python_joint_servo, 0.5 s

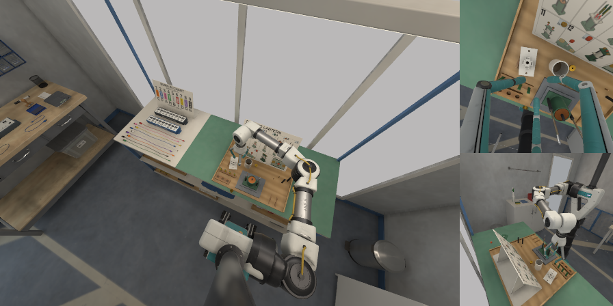R joints 86 1 -93 71 -93 86 -15, 495 166 167, -1 -1 -100, -9 -100 1, 54, tips 0 -33 200, 29 16 200, -29 17 200. Torso joints 489. Base. Camera 38 24 1136, 43 20 -88, 42 -91 0
arm.servo_j([1.498, 0.014, -1.626, 1.234, -1.624, 1.502, -0.261])
arm.gripper.move(0.054)
arm.move_thumb(0.000, -0.033, 0.200)
arm.move_index(0.029, 0.016, 0.200)
arm.move_middle(-0.029, 0.017, 0.200)
torso.move(0.489)
base.move(0.000, 0.000, 0.000)

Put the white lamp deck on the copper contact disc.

arm.servo_j([1.366, -0.151, -1.696, 0.931, -1.689, 1.377, -0.721])
arm.gripper.move(0.055)
arm.move_index(0.030, 0.016, 0.199)
